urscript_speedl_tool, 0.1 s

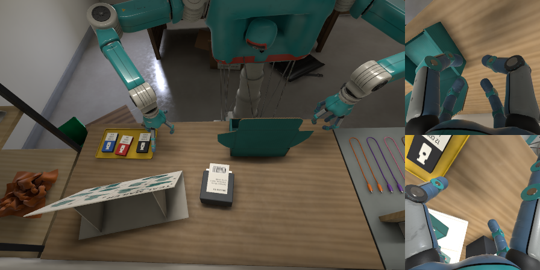R -224 683 445, 2 100 1, 99 -1 -15, 82, tips 0 -51 123, 94 0 111, 0 45 123, -95 0 110. L 398 637 432, -21 98 0, 94 20 26, 40, tips 0 26 123, 27 0 123, 0 -27 123, -27 0 123. Base. Camera 810, -6 85 52, 100 7 0

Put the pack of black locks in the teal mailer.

speedl(in_tool([-0.006, -0.199, 0.050, 0.03, 0.06, -0.20]), a=5) # right
rq_move(108) # right
set_thumb([0.000, 0.022, 0.001]) # right
set_index([0.000, 0.000, 0.000]) # right
set_middle([0.000, 0.000, 0.000]) # right
set_ring([0.000, 0.000, 0.000]) # right
speedl(in_tool([0.000, 0.000, 0.000, 0.00, 0.00, 0.00]), a=5) # left
rq_move(174) # left
set_thumb([0.000, 0.000, 0.000]) # left
set_index([0.000, 0.000, 0.000]) # left
set_middle([0.000, 0.000, 0.000]) # left
set_ring([0.000, 0.000, 0.000]) # left
set_base([0.000, 0.000, 0.00])
